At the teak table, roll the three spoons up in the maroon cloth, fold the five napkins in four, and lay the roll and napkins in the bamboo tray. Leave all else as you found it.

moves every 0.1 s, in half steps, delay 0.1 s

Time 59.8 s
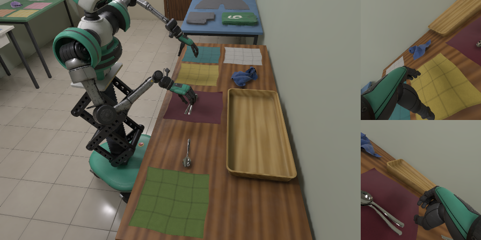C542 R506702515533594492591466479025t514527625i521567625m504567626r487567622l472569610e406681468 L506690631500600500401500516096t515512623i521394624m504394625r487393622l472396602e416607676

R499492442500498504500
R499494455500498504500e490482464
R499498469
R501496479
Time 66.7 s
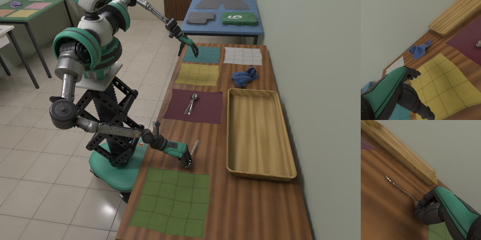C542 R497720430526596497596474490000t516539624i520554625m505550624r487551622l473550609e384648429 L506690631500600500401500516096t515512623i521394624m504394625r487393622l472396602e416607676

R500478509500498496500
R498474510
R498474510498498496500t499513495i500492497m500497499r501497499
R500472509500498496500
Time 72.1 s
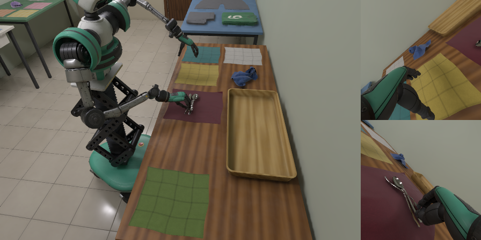C542 R502717525548588500586453522000t516539624i520554625m504550624r488551622l473550609e391684467 L506690631500600500401500516096t515512623i521394624m504394625r487393622l472396602e416607676

R502498499500502500500
hold
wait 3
Rt499506498i500496499m500499500r500498499
Rt501500500i500499500m500499500r500499500
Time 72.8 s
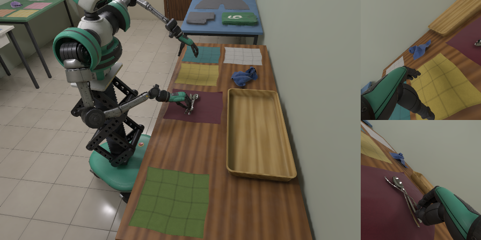C542 R503717524548588500586453521000t516539624i520554625m504550624r488551622l473550609e391684467 L506690631500600500401500516096t515512623i521394624m504394625r487393622l472396602e416607676

Rt500499500i500501500m500501500r500501500l500501500
Rt500499500i500502500m500502500r500502500l500502500
Rt499499500i500503500m500503500r500503500l500503500
R498500501t499499500r500503500l500503500
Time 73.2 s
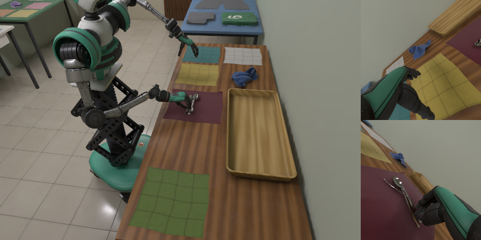C542 R503717524548588500586453521001t516536624i520555626m504551625r488551622l473550609e391684467 L506690631500600500401500516096t515512623i521394624m504394625r487393622l472396602e416607676

hold
hold
Rt500498500i500502500m500502500r500502500l500502500
hold
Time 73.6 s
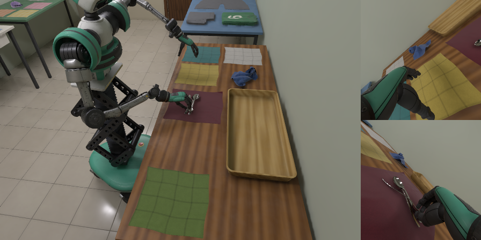C542 R502717525548588500586453521004t515535624i521557626m504553625r488554622l473553609e391684468 L506690631500600500401500516096t515512623i521394624m504394625r487393622l472396602e416607676

hold
R500498500
hold
hold
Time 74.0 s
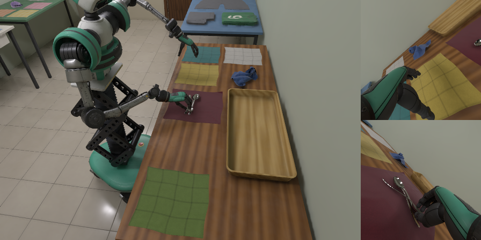C542 R502717525548588500586453521008t515534624i521559626m504555625r488556622l473555609e391684468 L506690631500600500401500516096t515512623i521394624m504394625r487393622l472396602e416607676

Rt500498500i500502500m500506500r500505500l500505500
Rt500497500r500507499l500507500
Rr500506499l500508500
Rm500502501
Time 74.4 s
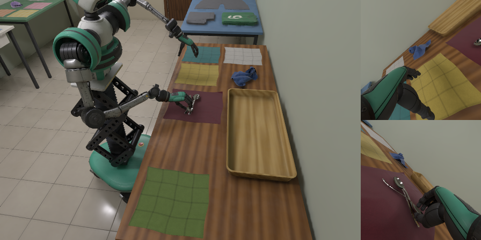C542 R502717525548588500586453521013t515531624i521561626m504560625r488561622l473560609e391684468 L506690631500600500401500516096t515512623i521394624m504394625r487393622l472396602e416607676

Rt500498500i500503500m500503501r500502500l500505500
R500498500t500499500
Rm500502500
hold
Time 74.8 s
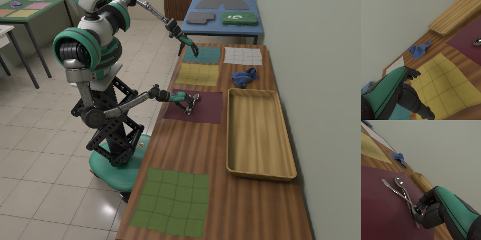C542 R502717525548588500586453521018t515530624i521563626m504563626r487564621l473566609e391684468 L506690631500600500401500516096t515512623i521394624m504394625r487393622l472396602e416607676

R497496499t500499500i500501500m500501500r500501500l500501500
R497492499
R497486499501502502500t500498500i500502500m500502500r500502500l500502500
R496480497503504505500
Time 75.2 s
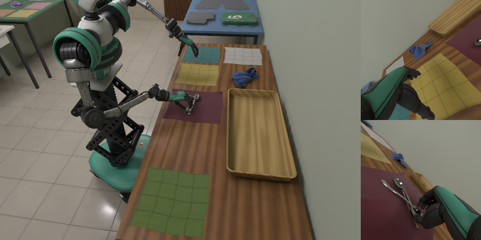C542 R502716525548588500586453521019t515529624i521564626m504564626r487564621l473567609e391684467 L506690631500600500401500516096t515512623i521394624m504394625r487393622l472396602e416607676

R496476497503504505500t500498500i500502500m500502500r500502500l500502500
R496478497501504506500
R497480499501504506500t500498500i500502500m500502500r500502500l500502500
R496484500
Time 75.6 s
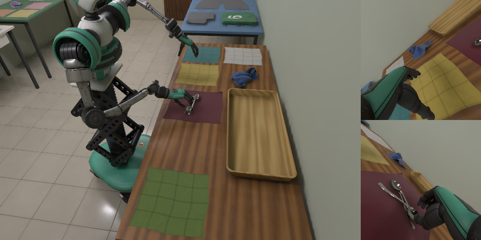C542 R501712524544590500588457518024t515527624i521566626m504566626r487566622l473569609e392684467 L506690631500600500401500516096t515512623i521394624m504394625r487393622l472396602e416607676

R497488499t500499500
R497496499501500502500
hold
hold
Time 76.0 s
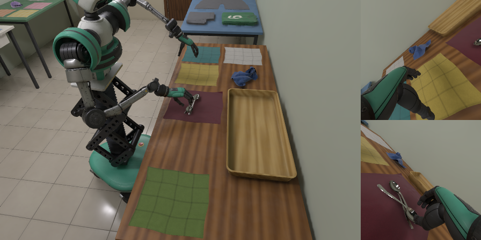C542 R501710524543590500589458517026t515526624i521568626m504567626r487568622l473570609e393683466 L506690631500600500401500516096t515512623i521394624m504394625r487393622l472396602e416607676

hold
R497500499 L497502495t500499500i500501500r500504500l500502501
R495500498501502502500m500501500r500501500 L495504487t500491503i500505502m500503501r500506500l500504502
R488500495500506504500 L491508473t500498501i500501501m500502500r500502500l500501501
R485498492500508509500t500499500 L487512462t500495501i500505501m500507500r500504500l500503502
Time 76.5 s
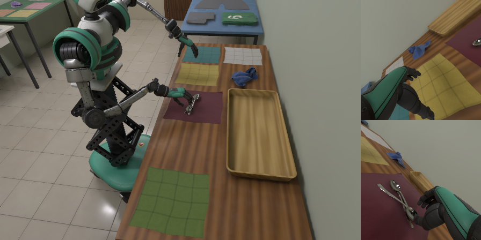C542 R500710524542591500590459516026t515526624i521568626m504568626r487568622l473570609e392683466 L506691629500600500401500516096t515508624i521397625m504395626r488398622l472399604e416607676

R479500491501508511500 L481518451t500496500i500505500m500509499r500505500l500505503
R477500490500510513500i500501500l500501500 L479522443499500498500t500495500i500505500m500506500r500508500l501507503
R472500490500512513500e495500498 L476526436t500496500i500505499m500505500r500505500l500503501
R471500488501512515500t500499500m500501500r500501500 L474528428t500496500i500502498m500505500r500505500l500502501
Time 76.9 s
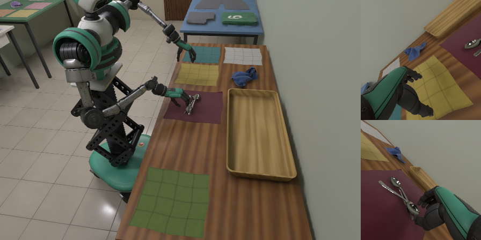C542 R495710522535594498593466510027t515526624i521568626m504568626r487569622l473570609e391684466 L502695619501600500401501516083t515503625i521406628m504403625r488404622l472404607e418613676

R468502487502512517500 L471530423501500497500t500496500m500505500r500505500l500505502
R468502485502514517500l500501500 L471530418t500494500i500505499m500505500r500505500l500508503
R466500486502514517500 L471530418t500496500i500503500m500505500r500505500l500508502
R466500486502514517500i500501500 L469530419t500494500i500506500m500507500r500505500l500507501e528576476
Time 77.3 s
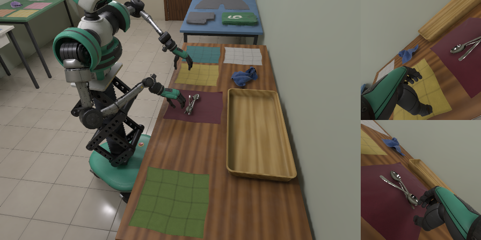C542 R488711519524597497597476501029t515525624i521569626m504569626r487570622l473571609e389684466 L497701603502600500401502516073t515497625i521411626m504409625r488410622l472410609e423625675

R468500485505514518500 L470530421499500498500t500491500m500505500r500505500l500505500
R469500484504514516500t500499500m500501500r500501500 L472528424t500494500i500506500m500507500r500507500l500505500
R470500486503512514500 L473528431t500491500r500505500l500504500
R472502490503510514500l500501500 L477524438t500495500i500506500m500507500r500507500l500505500
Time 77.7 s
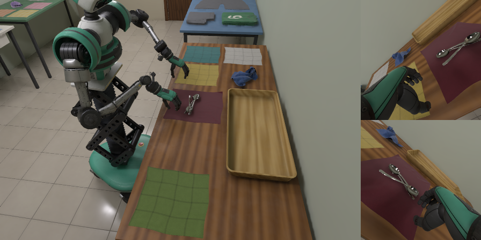C542 R482711516513599497599487491030t515524624i521569626m504569626r487570622l473572609e387684467 L491706588503600500401503516058t515490625i521416626m504417625r488417622l472418609e428640669

R477500491504508512500 L481522447t500491500m500505500l500505500
R482500491503508510500t500499500i500501500 L486516456t500495500i500506500m500507500r500507500l500505500
R487500493 L488512468i500505500l500505500
R491500496500504504500 L492508480499500498500t500497500i500506500m500505500r500505500l500504500
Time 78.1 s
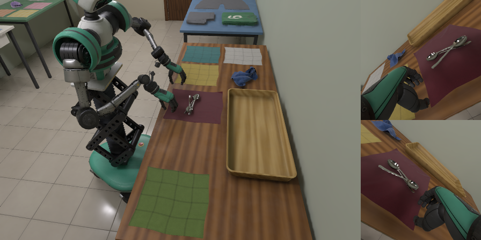C542 R477711515505600499599495485031t515524624i521570626m504570626r487571622l473572609e385685467 L487710578503600500401503516044t515482625i521422626m504424625r488424622l472424609e431652662

L495504491t500496500i500506500m500505500r500504500
R498500501501500502500 Lt500497500i500503500m500501500
Lt501488497i500507498m500504499r500502500
Lt500498500i500501500m500501500
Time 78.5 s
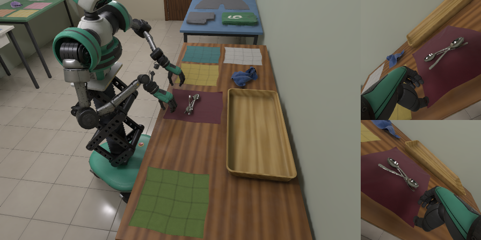C542 R476711514504600500599496484032t515523624i521570626m504570626r487571622l473572609e384685468 L487711576504600499401504516035t515478625i521428626m504428625r488428622l472427609e431654661

Lt500495499i500504500m500502500
Lt499504501i500498501m500499501
hold
hold
R502504499 L499504498
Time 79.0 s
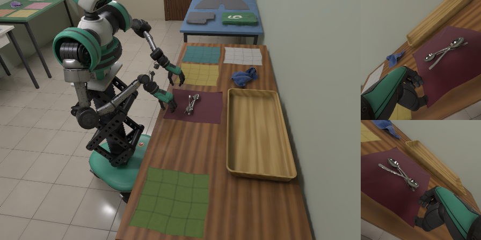C542 R476711514504600500599496484032t515523624i521570626m504570626r487571622l473572609e384685468 L487711576503600499401504516031t515476624i521430626m504429626r488429622l472427609e431654661

R502508499 L499508498
R501516502 L499516498
R499520503 L499520498
R499524503 L499524498
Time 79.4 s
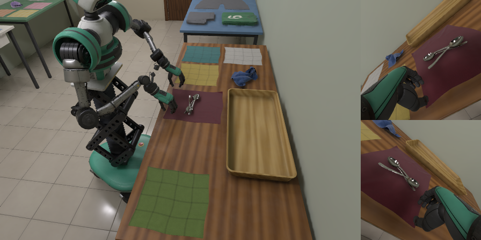C542 R476714514504600499599496484032t515523624i521570626m504570626r487571622l473572609e384685468 L487713576503600499401503516032t515476624i521430626m504429626r488429622l472427609e431655660

R501524502 L499524498
R501522502 L500524500
R500520500 L500520500
R500516500 L500514500
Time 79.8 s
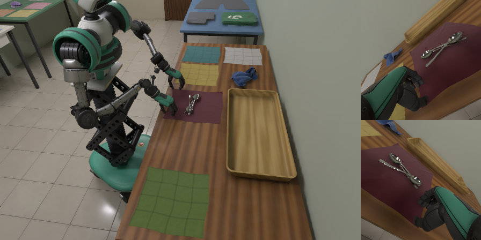C542 R476718515503600499599497484032t515523624i521570626m504570626r487571622l473572609e383685468 L487718575503600499401503516032t515476624i521430626m504429626r488429622l472427609e430657659

R500512500 L499510498
R500508500 L500508500
R500506500 L500508500
R500506500 L500506500
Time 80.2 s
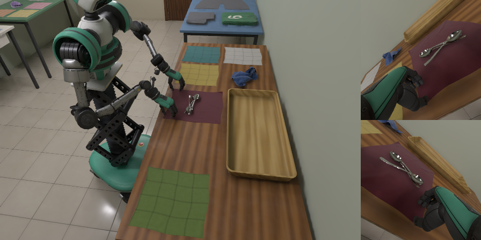C542 R476721515504600500599496484032t515523624i521570626m504570626r487571622l473572609e382685468 L487721575503600499401503516032t515476624i521430626m504429626r488429622l472427609e430658659

hold
hold
L500500500
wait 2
R500500500 L500500500
R500502500 L500502500
hold
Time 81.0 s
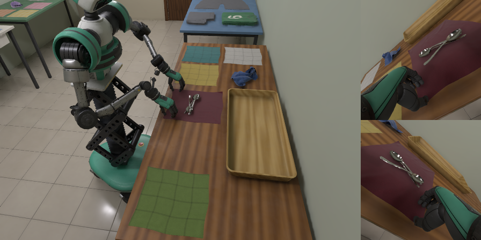C542 R476721515504600500599496484032t515523624i521570626m504570626r487571622l473572609e382685468 L487721575503600499401504516032t515476624i521430626m504429626r488429622l472427609e430658659

R498502501 L500502500
hold
Lt500501500
hold
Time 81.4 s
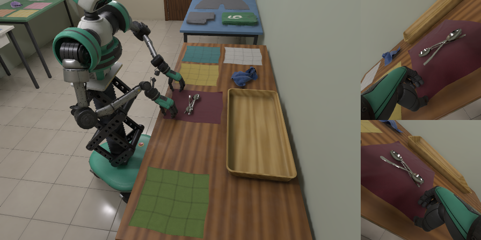C542 R476722515503600500599496484031t515524624i521570626m504570626r487571622l473572609e382685468 L487722575503600499401503516032t515476624i521430626m504429626r488429622l472427609e430658658

hold
R502502499t501502500i500498500m500499500r500496500l500496500 Lt500498500i500502500m500501500r500505500l500505500
R504502500t501507499i500495499m500497499r500493500l500493500 L503502501t501493499i500505499m500503499r500507500l500507500
Rt500501500i500499500m500499500r500496500l500496500 Lt500497501i500504500m500504500r500503500l501503500
R504502500t501506499i500496499m500497499r500496500l500496500 L504500500t500495499i500503499m500502499r500504500l501504500
R504500500t500500501i500499500m500498500r500499500l500500501 L504500500t501490498i500506499m500504499r500503500l500504500
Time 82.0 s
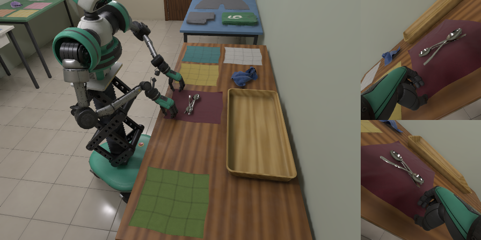C542 R477722515503600500599497484026t515527624i521568625m504568625r487565622l473567609e382685469 L487722575503600499401503516025t515473624i521434625m504432625r488434622l472432609e430658658

R504500500t500501500m500499500r500497500l500498500 L506502499t501488497i500507499m500504499r500505500l500505500
R504500498t500506499i500496500m500498500l500498500 Lt501485496i500509498m500505499
R504502498t500503500m500496500r500497500l500496500 L504500498t499505502i500498501m500500501
R504502498t500503500i500496500m500495500 L504498498t499506503i500499501m500503501
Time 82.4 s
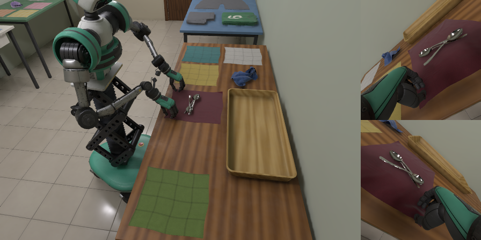C542 R478722515503600500599497484019t515530624i521564625m504566625r487562622l472565609e383685469 L488722575503600499401503516005t516459621i521442624m504437624r488439622l473437609e430659658

R504500500t500501501i500496500m500495500r500497500l500497500 L504498500t499508503i500497502m500499501r500502500l500502500
Rt500503500i500496500m500495500 L504500500t500495498i500504499m500502499r500503500l500503500
R504502500i500496500m500495500r500496500l500496500 Lt501488496i500507498m500503499r500504500l500504500
R504502500t500504500i500496500m500496500 L504500498t502483494i500510497m500505498l500503500
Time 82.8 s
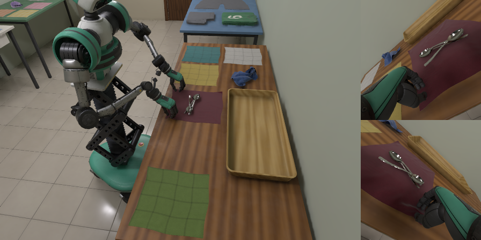C542 R478722514503600500599497484012t515533624i521559625m504560625r487559622l472562609e384685469 L489722575503600499401503516010t515464623i521441625m504438625r488441622l472439609e430659658

R505502497i500496500m500495500r500495500l500495500 L504500498t501490497i500506498m500504499
Rt500503500i500496500m500495500r500495500l500495500 L504500500t499509504i500496502m500500501r500502500l500502500
R504502498t500504500i500495500m500495500r500495500l500495500 L504500500t499507504i500500502m500501502r500505500l500505500e507496501
Rt500504500i500495500m500495500r500494500l500495500 Lt499505503m500502501l500505500
